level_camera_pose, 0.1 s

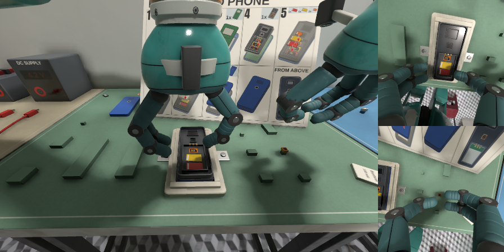R 179 111 186, -3 94 33, 97 -5 22, 12, tips 0 -15 129, 12 14 131, -12 14 131. L -2 140 150, 0 100 0, 99 0 11, 46, tips 0 32 132, 12 -32 135, -12 -31 135. Base. Head 17 34. Camera 189, 0 56 83, 100 0 0
R545528296497594533597495522012t500500500i500500500m500500500 L499535288500600500599500511046t500500500i500500500m500500500 B500500500 E500500

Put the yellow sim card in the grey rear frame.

R545528297497594533597495522012 L489533290500600500600500492091t500526513i500476511m500476512
